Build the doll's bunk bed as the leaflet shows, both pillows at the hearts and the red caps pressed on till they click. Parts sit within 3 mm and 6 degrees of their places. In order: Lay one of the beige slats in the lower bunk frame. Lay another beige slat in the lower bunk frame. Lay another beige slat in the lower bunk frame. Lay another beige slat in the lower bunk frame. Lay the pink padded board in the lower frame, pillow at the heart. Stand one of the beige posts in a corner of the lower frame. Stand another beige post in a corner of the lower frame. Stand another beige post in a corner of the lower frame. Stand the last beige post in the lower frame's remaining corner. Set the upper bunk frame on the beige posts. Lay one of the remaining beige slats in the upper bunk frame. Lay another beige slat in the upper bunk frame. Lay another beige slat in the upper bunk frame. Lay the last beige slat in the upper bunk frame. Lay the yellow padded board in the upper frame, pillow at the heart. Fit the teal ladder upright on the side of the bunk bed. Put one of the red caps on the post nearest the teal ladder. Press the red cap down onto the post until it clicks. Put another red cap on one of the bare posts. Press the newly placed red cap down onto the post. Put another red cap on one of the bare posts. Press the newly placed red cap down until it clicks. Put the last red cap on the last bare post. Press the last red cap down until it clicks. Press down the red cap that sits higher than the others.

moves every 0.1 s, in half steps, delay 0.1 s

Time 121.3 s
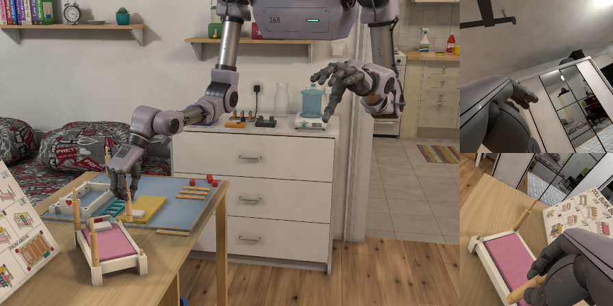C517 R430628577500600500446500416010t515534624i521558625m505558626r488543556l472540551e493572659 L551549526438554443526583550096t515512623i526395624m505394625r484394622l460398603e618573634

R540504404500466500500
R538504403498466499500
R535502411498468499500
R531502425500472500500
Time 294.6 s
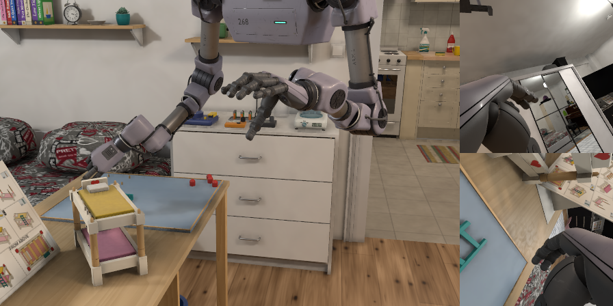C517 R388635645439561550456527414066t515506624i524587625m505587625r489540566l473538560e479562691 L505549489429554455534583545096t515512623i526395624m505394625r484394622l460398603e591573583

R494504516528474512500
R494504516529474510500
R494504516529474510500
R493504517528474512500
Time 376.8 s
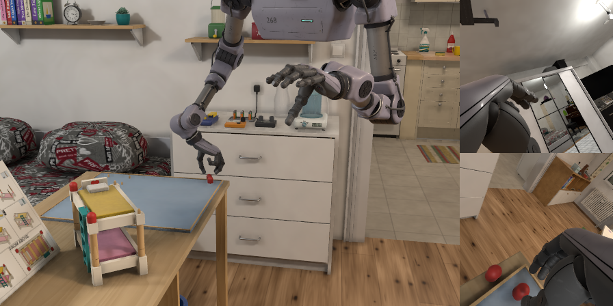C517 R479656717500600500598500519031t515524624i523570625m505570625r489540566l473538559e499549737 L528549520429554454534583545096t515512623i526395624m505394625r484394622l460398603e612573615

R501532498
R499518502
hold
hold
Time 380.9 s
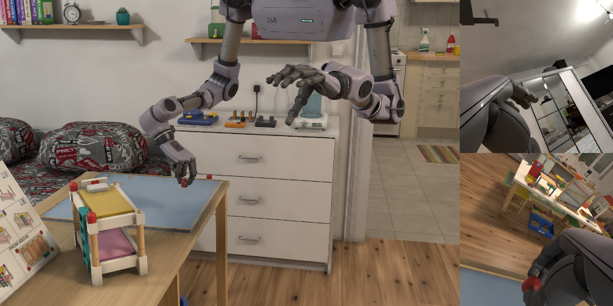C517 R461637636500600501585500447015t515531624i522562625m505560625r488543556l472540551e492570702 L528549520429554454534583545096t515512623i526395624m505394625r484394622l460398603e612573615

R475476397499528502500
R476476400499528502500
R477476401500526500500
R477476398500526500500
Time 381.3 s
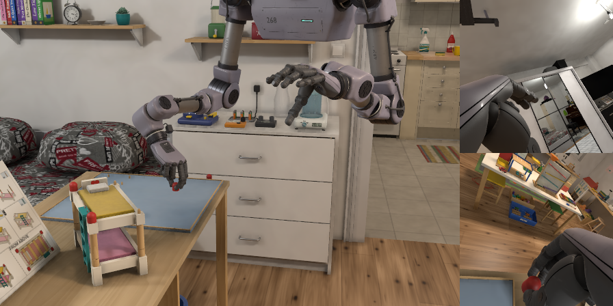C517 R456631613500600500572500430015t515531624i522562625m505560625r488543556l472540551e493574680 L528549520429554454534583545096t515512623i526395624m505394625r484394622l460398603e612573615

R478476399499528502500
R477476401499528502500
R477476401500526500500
R475476397499526502500
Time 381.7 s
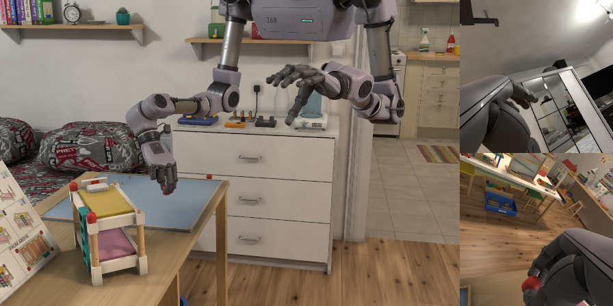C517 R452627594500600500559500419015t515531624i522562625m505560625r488543556l472540551e493574667 L528549520429554454534583545096t515512623i526395624m505394625r484394622l460398603e612573615

R477476398499528502500
R478476399499528502500
R477474398499528502500
R476476402499526502500
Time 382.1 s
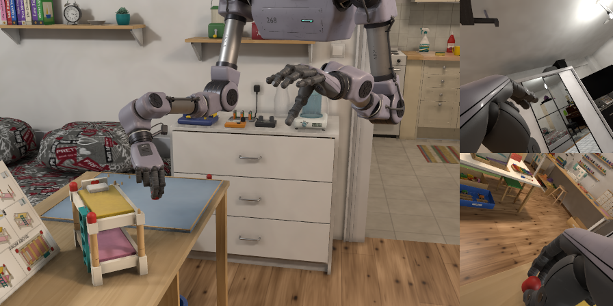C517 R447621570501600500540500408015t515531624i522562625m505560625r488543556l472540551e491568645 L528549520429554454534583545096t515512623i526395624m505394625r484394622l460398603e612573615

R478478403499526502500
R480480415499522502500
R484482430499518502500
R490490457500512500500
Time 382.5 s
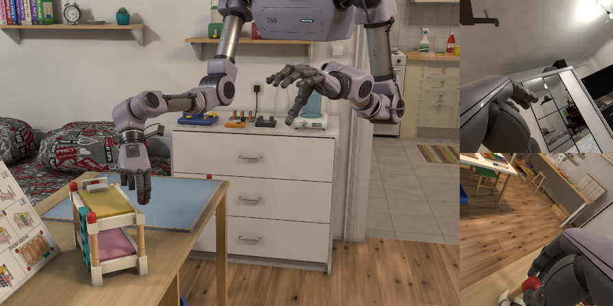C517 R443617553501600500525500403015t515531624i522562625m505560625r488543556l472540551e489562634 L528549520429554454534583545096t515512623i526395624m505394625r484394622l460398603e612573615

R496496481
R499498494499502502500
hold
hold
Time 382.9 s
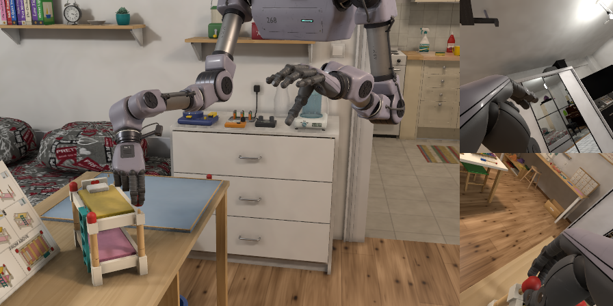C517 R442616547500600500520500402015t515531624i522562625m505560625r488543556l472540551e487559629 L528549520429554454534583545096t515512623i526395624m505394625r484394622l460398603e612573615

R499508502497500498500
R498512503494500494500
R499514504t500516495
R499512502497500498500
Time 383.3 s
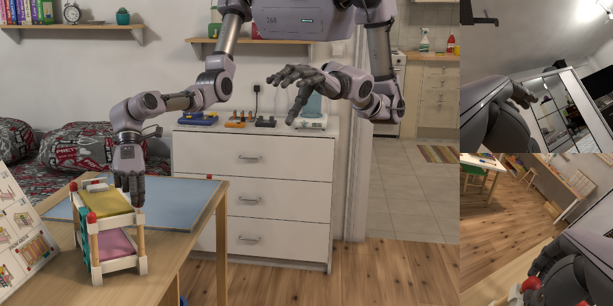C517 R442617547502600498520498402015t515531624i522562625m505560625r488543556l472540551e487559630 L528549520429554454534583545096t515512623i526395624m505394625r484394622l460398603e613573615

R500512500
R499510502
R500512500
R500514500
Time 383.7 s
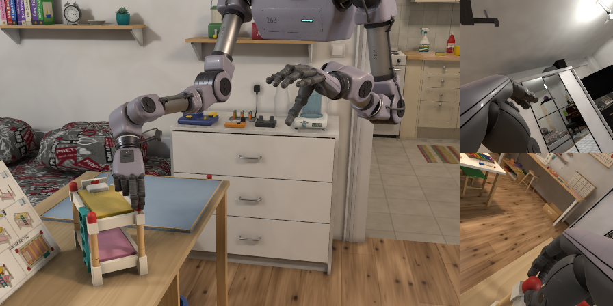C517 R442619548503600497520496402015t514531624i522562625m505560625r488543556l472540551e486559631 L528549520429554454534583545096t515512623i526395624m505394625r484394622l460398603e613573615

R500512500
hold
hold
R501502503
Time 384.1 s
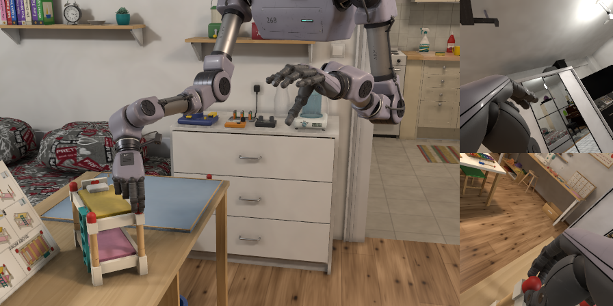C517 R442621547503600497519496402015t514531624i522562625m505560625r488543556l472540551e486559631 L528549520429554454534583545096t515512623i526395624m505394625r484394622l460398603e613573615

hold
Rt502512497i500493498m500493498
Rt501504499i500498499m500498499
Rt500499500i500501500m500501500
hold
Rt500499500i500501500m500501500
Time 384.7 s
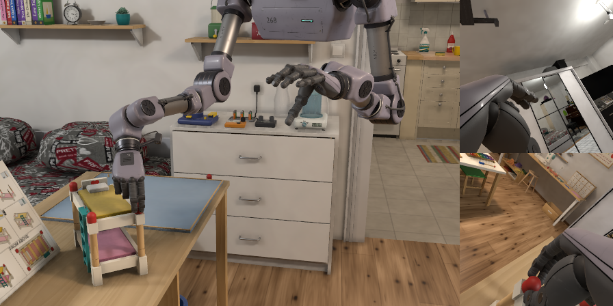C517 R442621548503600497519496402017t514530624i522563625m505561626r488543556l472540551e486559631 L528549520429554454534583545096t515512623i526395624m505394625r484394622l460398603e613573615

Ri500501500m500501500
Rt500497500i500503500m500503500
Rt500494500i501507500m500508500r500499503l500499502
Ri501506500r500499505l501498505
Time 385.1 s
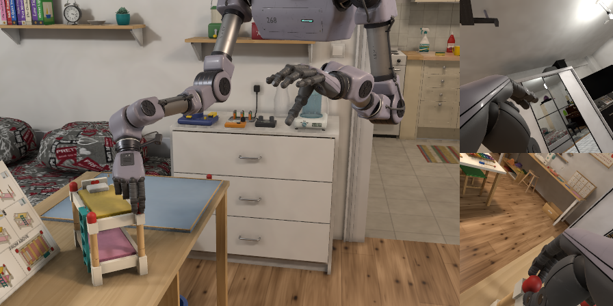C517 R442621548503600497519496402021t514528624i522565625m505564626r488543556l472540551e486559631 L528549520429554454534583545096t515512623i526395624m505394625r484394622l460398603e613573615

Rt501497500i500503500r500499505l501497506
Rr500499506l500498505
Rr500499505l500499504
Rr500499504
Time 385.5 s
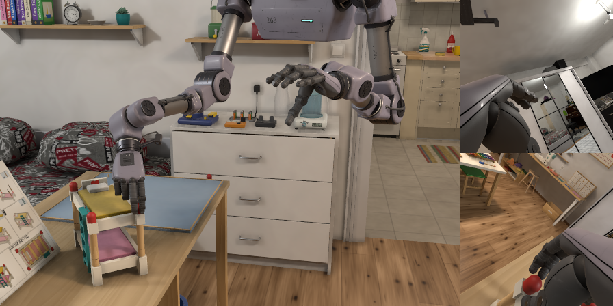C517 R442621548503600497519496402031t515524624i522569625m505570626r489541564l473537558e486559631 L528549520429554454534583545096t515512623i526395624m505394625r484394622l460398603e613573615

hold
Rr500499501
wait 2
R500480500
R501462498
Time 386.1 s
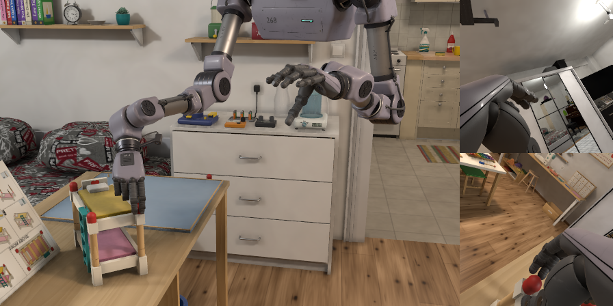C517 R442621548503600497519496402031t515524624i522569625m505570626r489540566l473537559e486559631 L528549520429554454534583545096t515512623i526395624m505394625r484394622l460398603e613573615

R503466485
R504482472
R505494467
R504500472
